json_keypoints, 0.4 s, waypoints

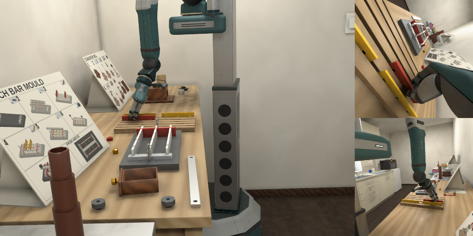R 238 465 37, 39 5 -92, -13 99 0, 3, tips 15 38 123, 20 56 125, 4 57 125. Base. Camera -265 1839 412, 22 -94 -26, -98 -21 -5
{"arm": {"points": [191.0, 458.8, 146.6, 239.9, 453.9, 36.6, 236.9, 476.4, 36.5], "thumb": [15.0, 38.5, 123.5], "index": [19.9, 55.7, 124.9], "middle": [3.8, 56.7, 124.8]}, "base": [0.0, 0.0, 0.000]}

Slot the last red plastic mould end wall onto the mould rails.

{"arm": {"points": [190.4, 459.4, 150.8, 240.1, 455.8, 41.2, 237.3, 475.6, 41.1], "thumb": [16.0, 50.5, 119.5], "index": [20.1, 46.7, 121.9], "middle": [4.8, 52.8, 122.8]}, "base": [0.1, 0.0, 0.000]}
